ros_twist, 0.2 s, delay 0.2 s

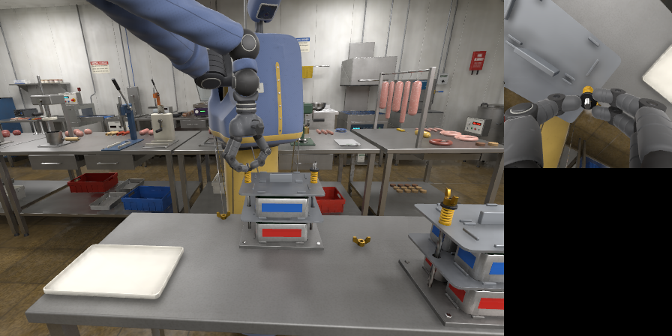R 499 -190 228, -1 -1 -100, 20 -98 0, 16, tips 0 -22 158, 15 16 160, -15 17 160. Base. Camera 1241 -381 485, -92 25 -31, 27 96 -2

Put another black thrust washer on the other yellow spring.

twist: {linear: {x: 0.000, y: 0.000, z: 0.000}, angular: {x: 0.00, y: 0.00, z: 0.00}}
gripper: {position: 0.012}
thumb: {thumb_x: 0.000, thumb_y: -0.004, thumb_z: 0.011}
index: {index_x: 0.000, index_y: 0.002, index_z: 0.008}
middle: {middle_x: 0.000, middle_y: 0.005, middle_z: 0.011}
cmd_vel: {linear: {x: 0.000, y: 0.000}, angular: {z: 0.00}}
